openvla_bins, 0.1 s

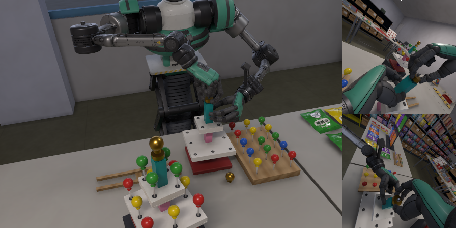R 124 -54 915, 6 83 56, 94 14 -30, 18, tips 16 32 123, 25 66 125, 4 63 124, -10 40 59, -21 40 53. L 142 -4 950, -95 31 2, -16 -55 82, 21, tips 14 -28 124, 23 -63 126, 6 -64 125, -10 -43 56, -22 -42 51. Base. Camera 754, -6 -83 -56

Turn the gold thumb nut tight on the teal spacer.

128 128 128 130 158 148 12 127 121 131 128 131 129 128 131 129 128 128 128 128 128 128 128 128 128 128 128 128 15 128 128 128 128 128 128 128 128 128 128 128 128 128 128 128 128 128 128
